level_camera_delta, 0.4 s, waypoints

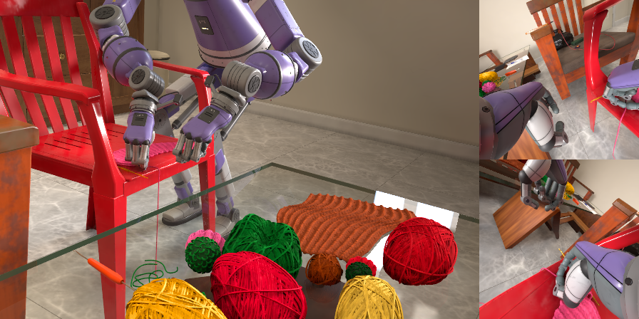R -204 421 1167, 1 100 0, -3 0 -100, 0, tips 17 40 106, 20 52 107, 6 43 71, -10 40 62. L -85 363 1074, -17 98 12, 56 0 83, 9, tips 17 -30 106, 18 -64 108, 6 -43 74, -10 -40 66. Camera 836, 2 31 95, 100 -8 0

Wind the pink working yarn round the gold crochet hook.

R488477516501500501500t501504498i499497500m500500496r500501496 L500500500499500499501t501500500i500500500m500500500r500500500
